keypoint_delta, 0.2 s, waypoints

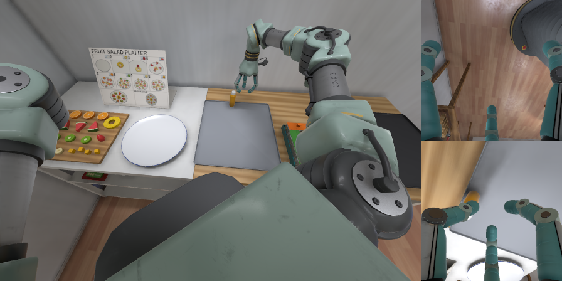R 177 444 651, -1 100 -1, -11 -1 -99, 42, tips 0 -29 146, 25 14 146, -25 14 147. L -468 316 -37, 0 100 0, 85 0 52, 142, tips 0 82 147, 71 -41 147, -71 -41 147. Base. Head -31 54. Camera 590, 0 81 58, 100 0 0

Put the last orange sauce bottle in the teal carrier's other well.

R461510532499500495501500504t500500500i500500500m500500500 L499500500501500500501501500 B500500500 E501500
